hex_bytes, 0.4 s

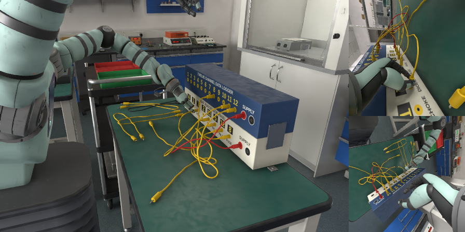R 52 6 693, 56 80 -21, -31 43 85, 9, tips 13 24 104, 13 54 105, 5 37 63. L 74 404 1011, 62 77 14, -29 6 95, 1, tips 15 -31 104, 14 -50 106, 6 -38 53. Base. Camera 458, 0 39 92, 100 1 0

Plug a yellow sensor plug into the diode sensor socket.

7FA801808800800800E4280080080080080080080080080082A7F27D2800800800F428058E58487E871D84C800800800800800800
